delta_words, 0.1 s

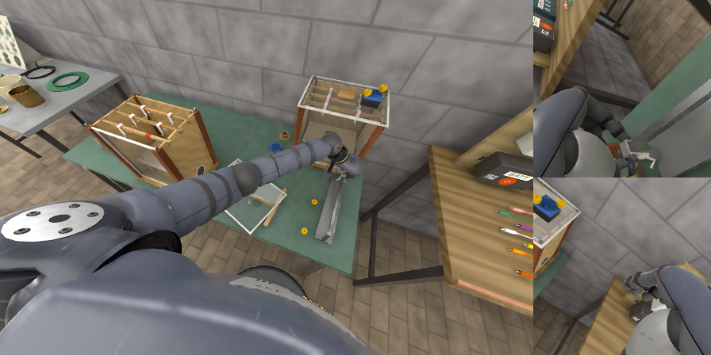R 491 144 219, 0 100 0, 36 0 93, 96, tips 15 -12 123, 21 106 124, 4 106 125, -13 107 122, -28 104 102. L 320 608 413, 11 95 28, -94 0 34, 5, tips 15 -31 124, 16 -59 126, 7 -44 63, -10 -42 56, -22 -41 51. Base. Head 21 56. Camera 1418, 0 83 55, 100 0 0

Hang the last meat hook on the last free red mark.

R right 0t500500500 L right 0 tipaway 0 close 5t501489497i502512496m500499499r500499499l500500500 B500500500 E499500
